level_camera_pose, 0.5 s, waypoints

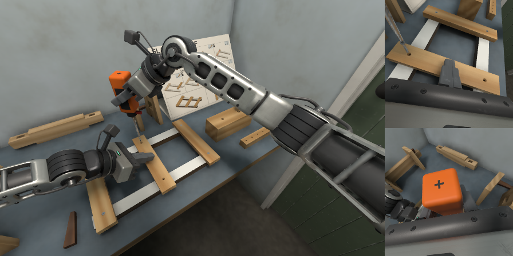R -195 234 384, -81 58 10, 13 0 99, 42. L -135 406 310, 61 56 56, 68 0 -73, 0. Base. Camera 457, 0 68 74, 100 0 0
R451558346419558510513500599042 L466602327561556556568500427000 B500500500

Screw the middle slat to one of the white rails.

R451561346419558510513500599001 L466603327560557556568500427000
